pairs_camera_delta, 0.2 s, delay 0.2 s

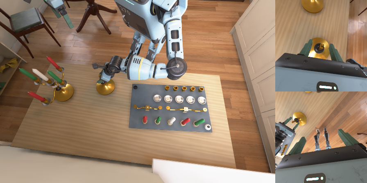R -381 -370 659, 3 42 91, -72 -62 31, 110. L -244 -91 830, -62 26 74, 14 -90 42, 56. Base. Camera 837, -3 -42 -91

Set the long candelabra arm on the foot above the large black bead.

R: position x=+0 y=+0 z=+0 | L: position x=+39 y=+5 z=-21 rotation rx=-0.6 ry=+2.3 rz=-1.6 | base forward=+0 left=+0 turn_left=+0.0
